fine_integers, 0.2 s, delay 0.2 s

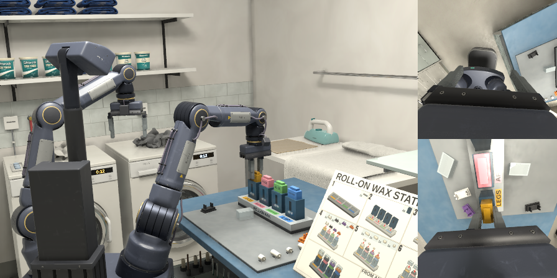R 401 -521 134, 0 0 -100, -50 87 0, 23. L 373 -55 311, 0 0 -100, 0 -100 0, 110. Base. Camera -1294 -471 622, 98 7 -20, 6 -100 -4
40088,-52069,13426,-8107,30316,27,2339,37342,-5529,31132,-31396,2,29,11000,0,0,0

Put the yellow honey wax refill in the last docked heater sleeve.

40088,-52051,13413,-8196,30308,40,3439,37333,-5539,31137,-31406,1,15,11000,14,-6,5
